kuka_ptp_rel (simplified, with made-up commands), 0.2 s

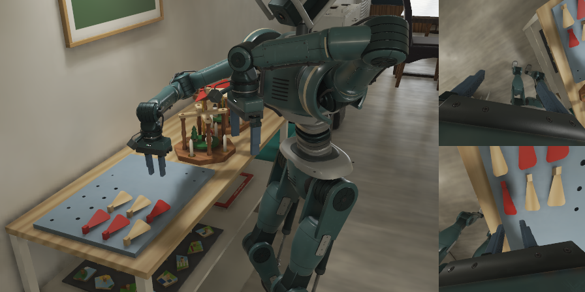R joints 64 28 -73 88 -111 93 11, 482 -112 920, -3 2 -100, 71 -70 -4, 33. L joints -17 127 33 127 -55 77 -131, 329 256 1158, 0 0 -100, 0 -100 0, 110. Torso joints 464. Base. Camera 729 1173 1613, -31 -85 -42, -94 35 -3

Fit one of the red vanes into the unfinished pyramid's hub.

R: PTP_REL {A1 0.03, A2 -8.97, A3 -1.78, A4 -13.18, A5 -2.05, A6 -3.74, A7 -3.36}
